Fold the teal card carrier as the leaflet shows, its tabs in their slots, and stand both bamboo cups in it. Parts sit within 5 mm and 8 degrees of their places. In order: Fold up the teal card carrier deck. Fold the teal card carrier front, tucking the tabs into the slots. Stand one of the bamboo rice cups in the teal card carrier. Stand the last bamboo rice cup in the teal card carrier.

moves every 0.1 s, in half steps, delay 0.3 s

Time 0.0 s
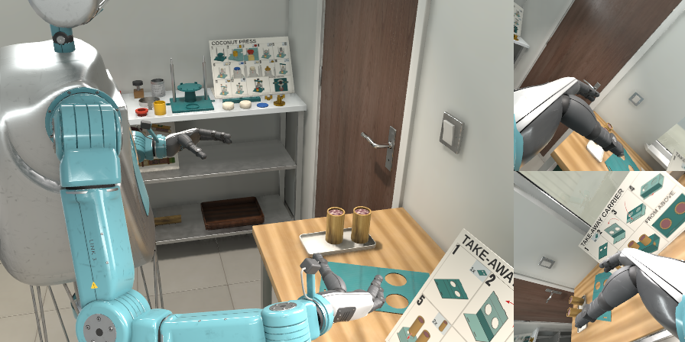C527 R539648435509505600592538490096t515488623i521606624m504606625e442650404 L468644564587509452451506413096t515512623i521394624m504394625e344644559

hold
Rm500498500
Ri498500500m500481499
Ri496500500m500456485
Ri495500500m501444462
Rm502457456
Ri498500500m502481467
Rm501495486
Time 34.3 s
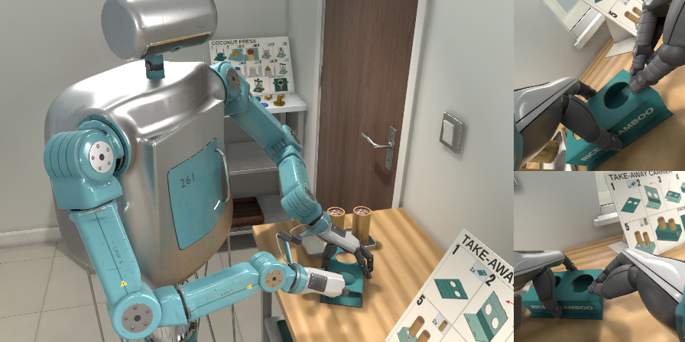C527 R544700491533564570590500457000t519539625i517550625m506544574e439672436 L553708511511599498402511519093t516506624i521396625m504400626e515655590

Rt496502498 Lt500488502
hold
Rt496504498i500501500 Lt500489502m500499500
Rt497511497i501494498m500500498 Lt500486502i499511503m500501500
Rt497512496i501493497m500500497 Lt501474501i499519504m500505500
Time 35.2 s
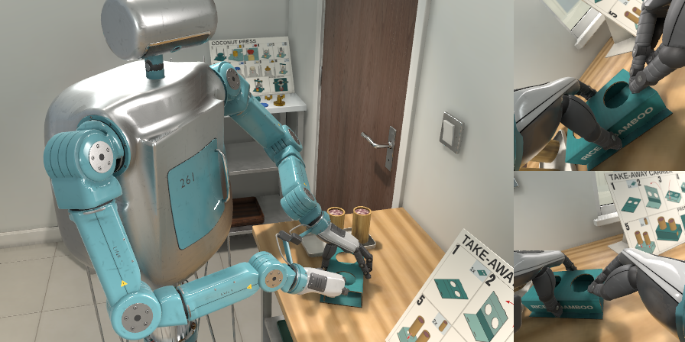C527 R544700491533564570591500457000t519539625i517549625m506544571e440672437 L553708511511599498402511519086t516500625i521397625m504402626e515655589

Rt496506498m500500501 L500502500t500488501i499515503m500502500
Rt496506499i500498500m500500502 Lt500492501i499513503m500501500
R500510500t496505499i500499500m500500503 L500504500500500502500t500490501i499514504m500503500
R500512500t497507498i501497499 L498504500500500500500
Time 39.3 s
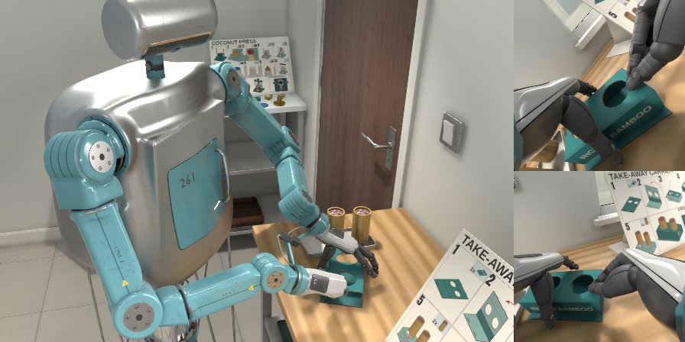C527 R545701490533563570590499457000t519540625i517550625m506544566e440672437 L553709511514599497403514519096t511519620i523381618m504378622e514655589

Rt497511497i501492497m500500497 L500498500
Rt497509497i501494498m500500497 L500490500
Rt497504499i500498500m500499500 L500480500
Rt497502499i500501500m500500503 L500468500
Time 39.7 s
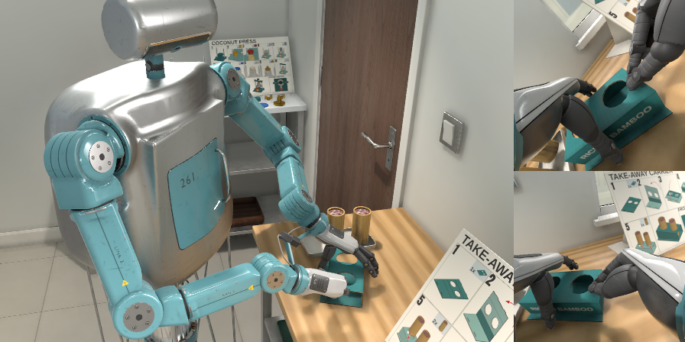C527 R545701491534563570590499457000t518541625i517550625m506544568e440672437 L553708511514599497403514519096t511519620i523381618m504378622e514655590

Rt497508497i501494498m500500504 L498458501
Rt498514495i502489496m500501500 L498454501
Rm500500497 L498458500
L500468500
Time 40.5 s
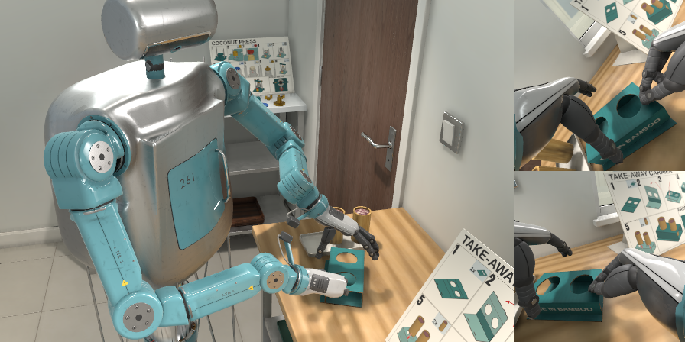C527 R545701490534563570590499457000t518541625i517551625m506544567e440672437 L552694511514599497403514519096t511519620i523381618m504378622e517653590

hold
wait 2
R498498501 L501484504500502500500t504484504i499523507m500521503e510486509
R496480499 L501466515498506501500m500526503e513474524
R489464487498500501500t498511496i501490496 L501464539495516505500t503486503e505452563
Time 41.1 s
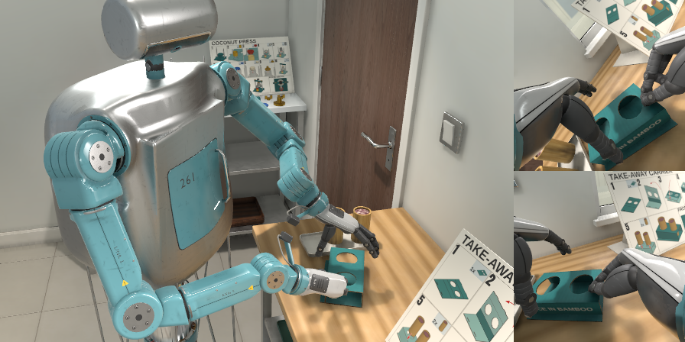C527 R545701490534563570590499457000t518541625i517551625m506545564e440672437 L552694511514599497403514519096t511519620i523381618m504378622e517653590

R478458472495500503500 L501470564490524506500t501487503i499511503m500505501e494422599
R465462456493500504500i502489496e481492450 L501472579488530505500t500498501i500502501m500502500
R458466446490500506500t499512496i502488496 L502474583488532505500m500502500
R455470441488498505500m500500499 L500474584488534507500
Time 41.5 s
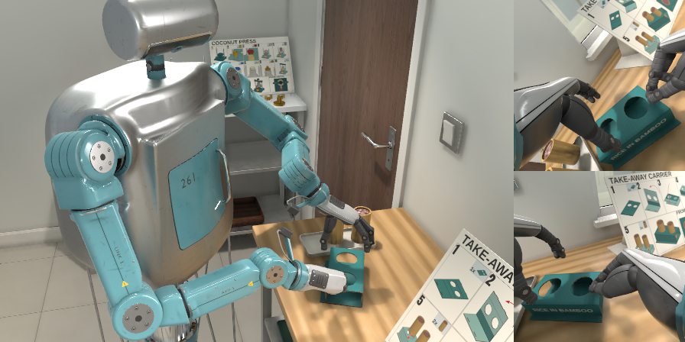C527 R543696488533565569590500457000t517542625i517551626m506545564e439672433 L552688516512599494404513526085t515503624i522403625m504403625e518642603

R457472442488498505500t499511496i502489496 L500474584486534507500
R463476450491500504500t499507498i501494498 L501476587486534507500
R470482462493500502500t498502499i500499500m500499503 L503476587488534507500
R485490478t498501499i500501500m500499506 L502478583488532507500
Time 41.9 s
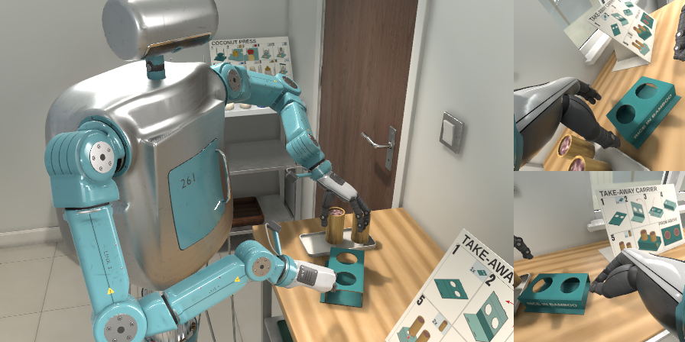C527 R534689477530571563590500457000t517541625i517551625m506545563e433669422 L552682534505598483413512547083t515502625i522405626m504404625e511612624

R496498493m500499508 L502482575488528507500
Rt499505498i501498499 L502498552491520504500
Rt499503499i500501500m500500504 L502516527495512503500
Rt499503499 L499520512498506501500
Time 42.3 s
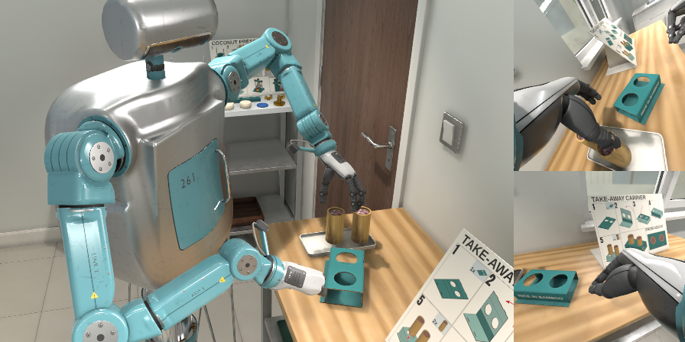C527 R529685470529574560590499457000t516539625i517551625m506544567e429667417 L552677551495597474426514566083t515502625i522405626m504404625e506586626

Rm500500502 L499512506
Rt499503499
hold
Rm500500501
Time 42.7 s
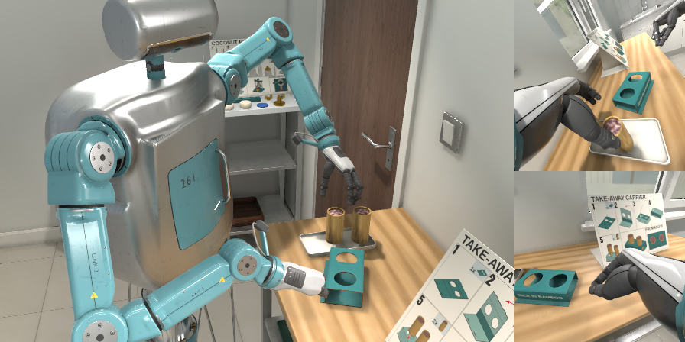C527 R529686470529574561590499457000t516539625i517550625m506544572e429667417 L552679557492595471431515571083t515502625i522405626m504404625e507586626

hold
hold
hold
hold
hold
hold
Rt499503499
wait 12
Ri500502500
hold
hold
hold
hold
hold
hold
hold
hold
hold
L500514498t500498500i500503500m500504500
L499530496t500492500i500509500m500510500
L499538498t500490500i500512500m500512500
L499538498t500491500i500511500m500512500
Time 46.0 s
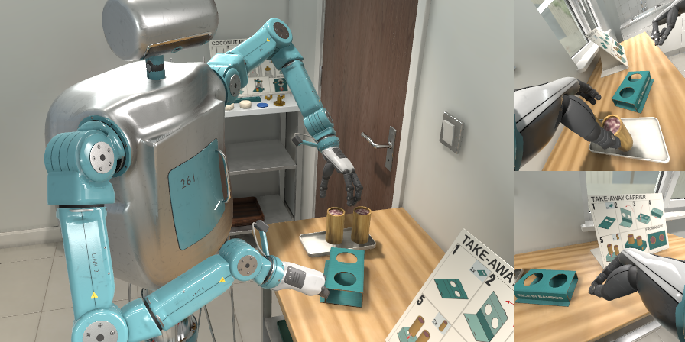C527 R529686470529574561590499457000t516538625i517550625m506544574e429667417 L552680557492595471431515571083t515502625i522405626m504404625e508587626

L499536498t500491500i500511500m500512500
L500534500t500491500i500512500m500512500
L500534500t500491500i500512500m500512500
L500530500t500491500i500506500m501500500
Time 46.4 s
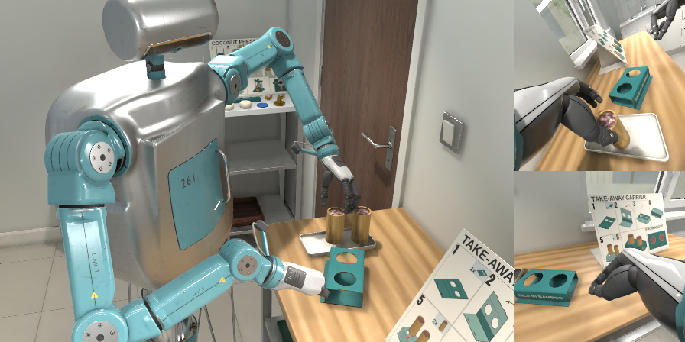C527 R529686470529574561590499457000t516538625i517550625m506544574e429667417 L551688556491595471431515571060t515492625i521417626m504418625e508595626

L500518502t500498499m500501499
Ri500503500 Lt501486498i499509498m500504498
L500502500t502477495i499517495m500511497
Lt502474494i499519495
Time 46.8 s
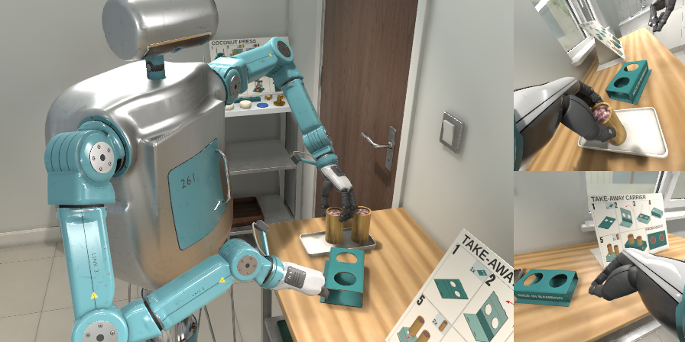C527 R529686470529574561590499457000t516538625i517550625m506544574e429667417 L551694556492595471431515571045t515486625i522426626m504425626e509601626

Ri500502500 Lt502471493i499521494m501513497
Li499520495
hold
hold
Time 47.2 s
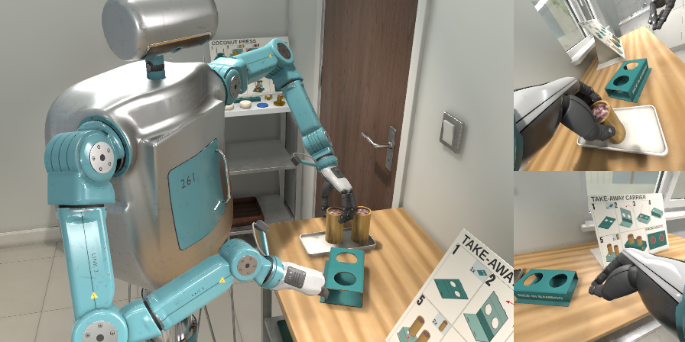C527 R529686470529574561590499457000t516538625i517550625m506544574e429667417 L551694556492595471431515571042t516485624i522428625m504427625e509601626

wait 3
L500480500
L500458498
L501440494
L499434485
L499438461500496500500
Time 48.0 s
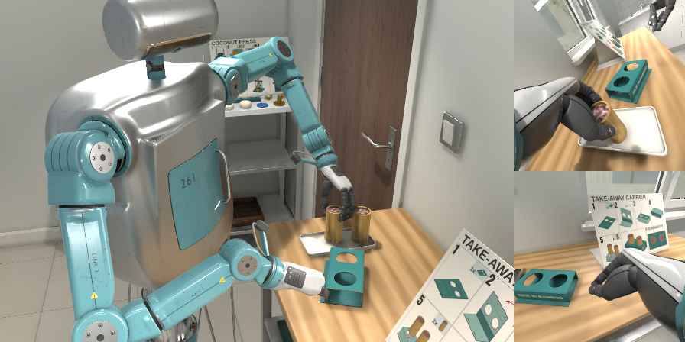C527 R529686470529574561590499457000t516538625i517550625m506544574e429667417 L551690556492595472431515571042t515485625i522429625m504427625e509597626

L498452434500494500500
L498474417500492500500
L500490409498492500500e506594501
L501496412498490500500e484654506
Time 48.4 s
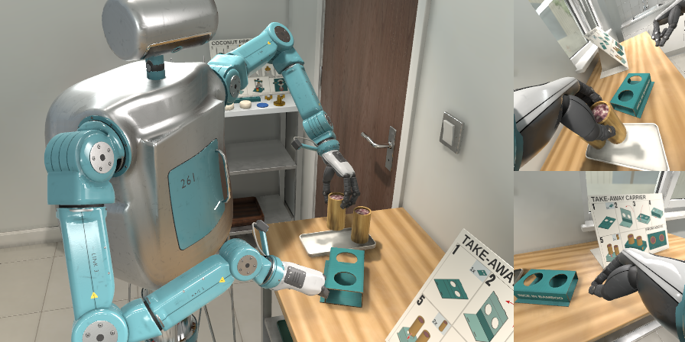C527 R529686470529574561590499457000t516538625i517550625m506544574e429667417 L551678548492596471429515569042t515485625i522429625m504428625e509589625

L497496411498492500500e479680485
L496498408500492500500e493670455
L499496397500492500500
L498498392500490500500
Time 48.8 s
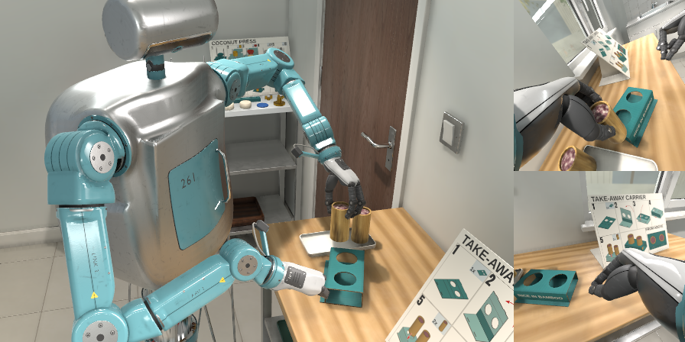C527 R529686470529574560590499457000t516538625i517550625m506544574e429667417 L551677530494595471425515564042t515485625i522429625m504428625e508617624

L497498396500490500500
L495502410500490500500
L498516442
L498524473
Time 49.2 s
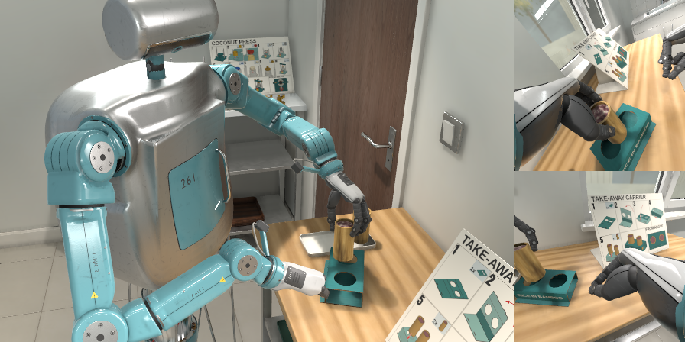C527 R529686470529574560590499457000t516538625i517550625m506544574e429667417 L551676507495595471421515559042t515485625i522429625m504428625e512646605

L500520492
L499510496
hold
Ri500501500
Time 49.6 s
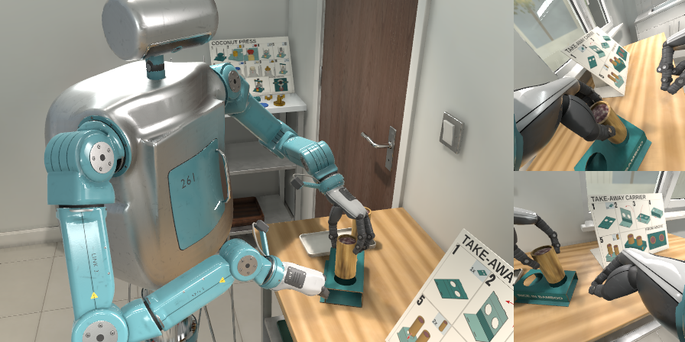C527 R529686470529574561590499457000t516538625i517550625m506544574e429667417 L550680499496595471419514557042t515485625i522429625m504428625e512653596

hold
hold
Ri500502500
hold
L500498500500498500500
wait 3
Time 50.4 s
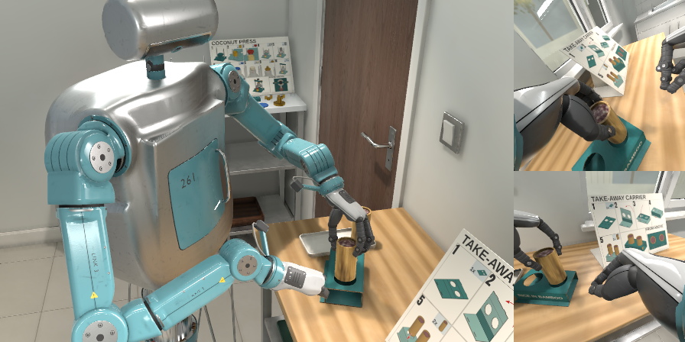C527 R529686470529574561590499457000t516538625i518550625m506544574e429667417 L550681499496595470419515557042t515485625i522429625m504428625e512653596

L500502498504500499500
L503504497508500500500
L503506497
L500508498504500501500
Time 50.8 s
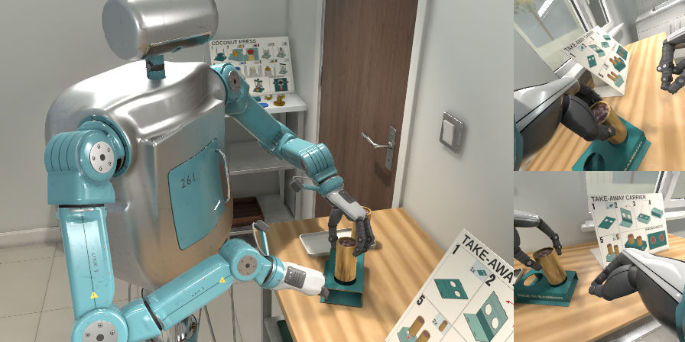C527 R529686470529574561590499457000t516538625i518550625m506544574e429667417 L550681499497596471419514557042t515485625i522429625m504428625e512654595

L500512502
L500516502
L500524500
L500528500
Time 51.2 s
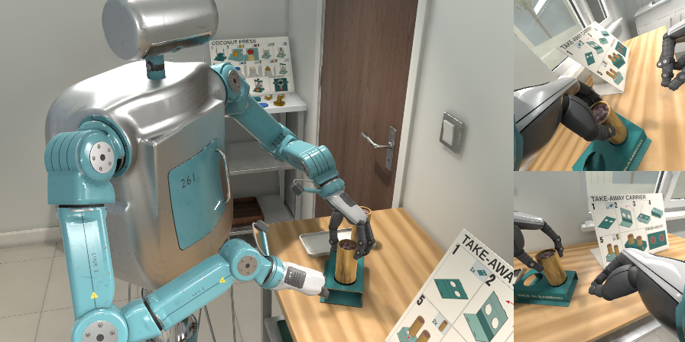C527 R529686470529574561590499457000t516538625i518550625m506544574e429667417 L551683498496597475419512557042t515485625i522429625m504428625e513654594

L500532500
L500532500
L498530500
L498524500
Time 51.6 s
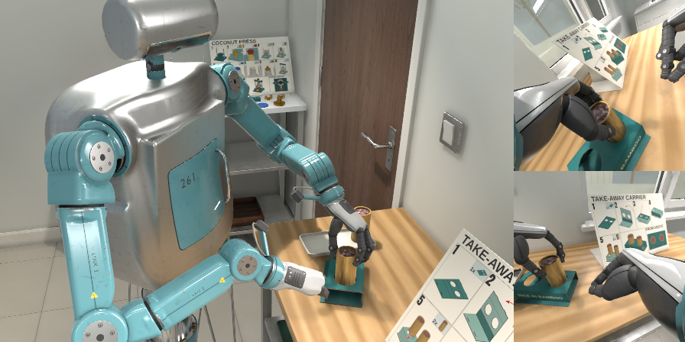C527 R529686470529574561590499457000t516538625i518550625m506544574e429667417 L551689498496597475419512557042t515485625i522429625m504428625e510656594

L500516500
L502510500
hold
hold
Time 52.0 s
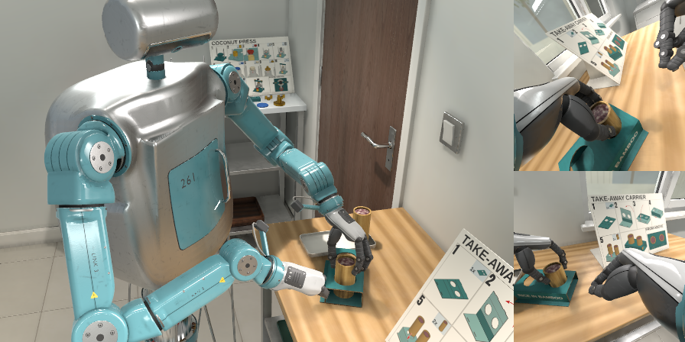C527 R529686470529574561590499457000t516538625i518550625m506544574e429667417 L551694498496597475419512557042t515485625i522429625m504428625e508657593

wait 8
Ri500503500 Lt501470493
Lt500483498i499511498m500506499
Lt500498500i500501500m500501500
Lt500501500i500499500m500499500
Ri499502500 L500504502t500501500i500498500m500498500
Lt500501500i500498500m500498500
Lt500502500i500498500m500498500
Ri500502500 Lt500506500i500490500m500492500
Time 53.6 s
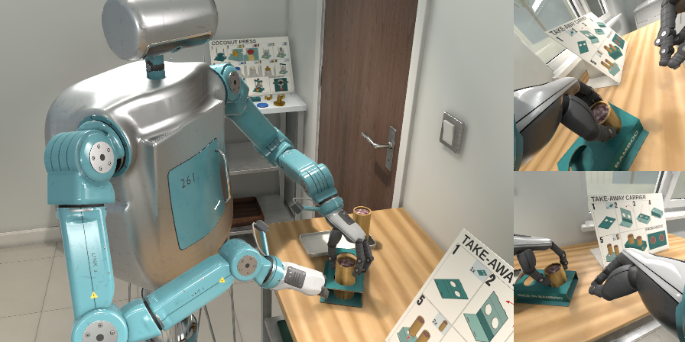C527 R529686470529574561590499457000t516538625i518550625m506544574e429667417 L551695498496597475419512557046t516487625i522427626m504426625e508657593

Lt500510500i499485500m500487500
Lt500513500i499482500m500483500
Lt500511500i499487500m500486500
Lt500506499
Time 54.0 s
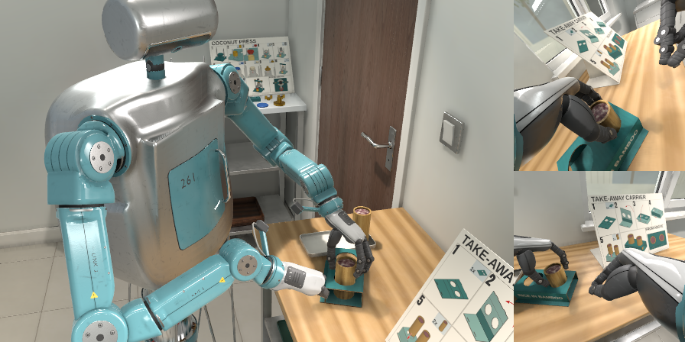C527 R529686470529574561590499457000t516538625i517550625m506544574e429667417 L551695499496597475419512557060t515493625i522417626m504418626e508657594

hold
hold
hold
L500490500
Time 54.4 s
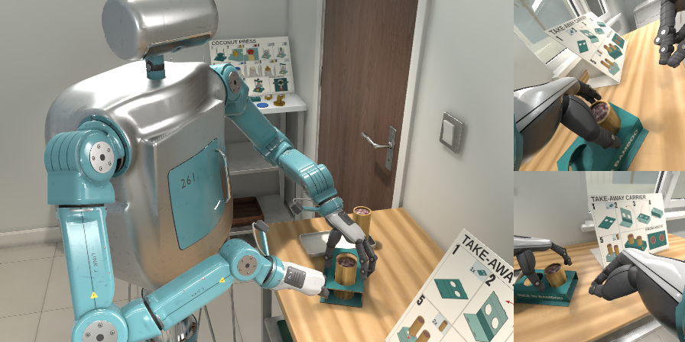C527 R529686470529574561590499457000t516538625i517550625m506544574e429667417 L551695499496597475419512557083t515502624i521405626m504405626e508657594

L500472500
L500456500
L500446500
L502440507
L508440525498496500500
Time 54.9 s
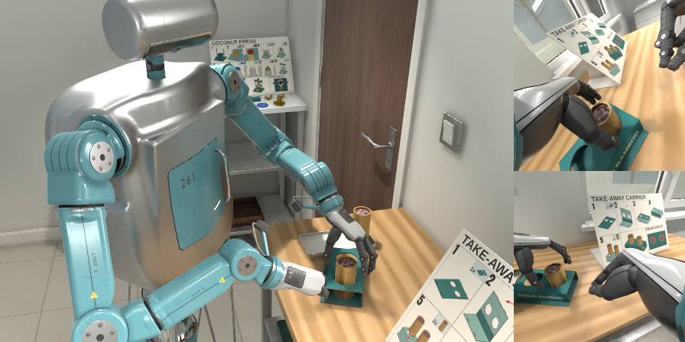C527 R529686470529574561590499457000t516538625i517550625m506544574e429667417 L551691499497597475419512557083t515503624i521405626m504405626e510656594

L517452549498490500500
L524474578498482500500
L528490594498478500500e478444581
R500500500500500502500 L531496598498478500500e476434583
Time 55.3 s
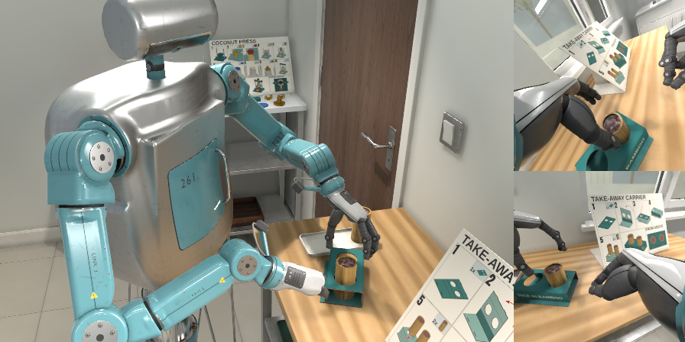C527 R529686470529574561590499457000t516538625i517550625m506544574e429667417 L552679502498596474417513555083t515503624i521405626m504405626e512651598

L533496601498478500500
R500500500 L533498601498478500500
L531498598499478498500
L530498596499480498500
